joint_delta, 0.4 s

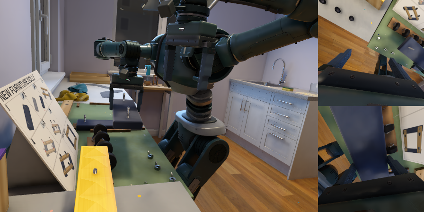R joints 86 -1 -89 107 -93 93 23, 291 85 165, 1 -1 -100, 100 -9 1, 89. L joints 52 123 -32 131 -59 94 -145, 221 412 320, 0 0 -100, 28 -96 1, 110. Torso joints 386. Base. Camera 428 864 370, -32 -92 -23, -95 30 11

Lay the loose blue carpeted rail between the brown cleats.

R527670553630554535581489 L500500500501500500500500 B500500500
